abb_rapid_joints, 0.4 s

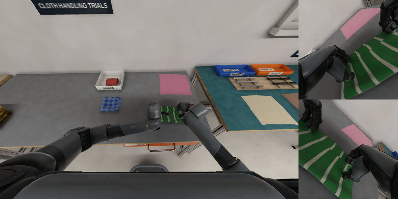R joints -6 33 -25 114 8 -59 31, 501 -233 823, 2 0 -100, 100 8 2, 35, tips 17 21 124, 26 72 125, 6 73 125, -15 73 121. L joints 33 23 -71 97 0 -75 79, 508 -46 825, 3 0 -100, -100 6 -3, 35, tips 17 -21 124, 26 -73 125, 6 -72 124, -15 -73 121. Torso joints 713. Base. Head 0 52. Camera 125 0 1460, 62 0 -79, 0 -100 0
T_ROB_R: MoveAbsJ [-6.0,33.2,-24.5,114.1,8.5,-59.4,31.4], vmax, fine, tool0;
T_ROB_R: g_MoveTo 35.1;
T_ROB_R: Set_thumb [17.1,20.9,123.8];
T_ROB_R: Set_index [25.8,72.3,124.6];
T_ROB_R: Set_middle [5.6,72.8,124.6];
T_ROB_R: Set_ring [-14.9,72.7,121.1];
T_ROB_L: MoveAbsJ [33.4,22.5,-71.4,96.7,0.1,-74.9,79.4], vmax, fine, tool0;
T_ROB_L: g_MoveTo 34.8;
T_ROB_L: Set_thumb [17.0,-21.2,123.6];
T_ROB_L: Set_index [25.9,-72.7,124.6];
T_ROB_L: Set_middle [5.6,-72.2,124.4];
T_ROB_L: Set_ring [-14.9,-72.6,120.7];
Set_torso [712.6];
Set_base [0.0,0.0,0.0];
Set_head [-0.1,52.0];

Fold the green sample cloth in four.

T_ROB_R: MoveAbsJ [-6.0,32.9,-24.7,113.2,8.1,-58.6,31.4], vmax, fine, tool0;
T_ROB_R: g_MoveTo 35.6;
T_ROB_R: Set_thumb [17.1,20.6,123.9];
T_ROB_R: Set_index [25.7,72.8,124.6];
T_ROB_R: Set_middle [5.6,72.9,124.2];
T_ROB_R: Set_ring [-15.1,72.5,121.1];
T_ROB_L: MoveAbsJ [33.2,22.3,-71.6,95.8,-0.3,-74.2,79.7], vmax, fine, tool0;
T_ROB_L: Set_thumb [17.1,-21.4,123.9];
T_ROB_L: Set_index [25.8,-72.7,124.7];
T_ROB_L: Set_middle [5.6,-71.8,124.0];
T_ROB_L: Set_ring [-15.2,-72.5,120.7];
Set_head [0.0,52.0];
